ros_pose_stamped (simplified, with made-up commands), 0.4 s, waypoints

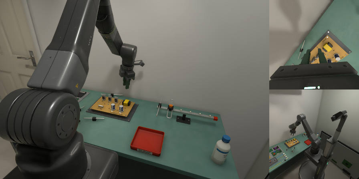R 659 33 127, 14 14 -98, -69 -70 -20, 27. Base. Camera -127 -263 549, 84 26 -47, 30 -95 3
pose: {position: {x: 0.6593, y: 0.0335, z: 0.1269}, orientation: {x: -0.920, y: 0.380, z: -0.037, w: 0.091}}
gripper: {position: 0.0267}
base: {forward: 0.0000, left: 0.0000, turn_left: 0.000}

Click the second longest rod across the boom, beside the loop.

pose: {position: {x: 0.6809, y: 0.1104, z: 0.1091}, orientation: {x: -0.852, y: 0.506, z: -0.068, w: 0.118}}
